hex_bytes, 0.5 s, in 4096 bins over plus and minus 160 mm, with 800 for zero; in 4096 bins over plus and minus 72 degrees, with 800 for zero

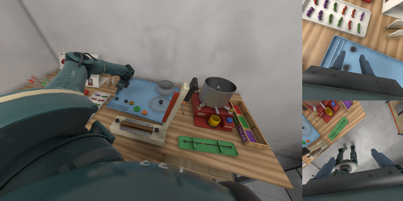R 365 35 58, 0 100 0, 77 0 -63, 110. L -253 476 624, -52 85 9, 19 1 98, 44. Base. Head 39 43. Camera 1422, 0 68 73, 100 0 0

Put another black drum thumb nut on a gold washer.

8008008008008008000007A281694E8038067F79A8800800800800800
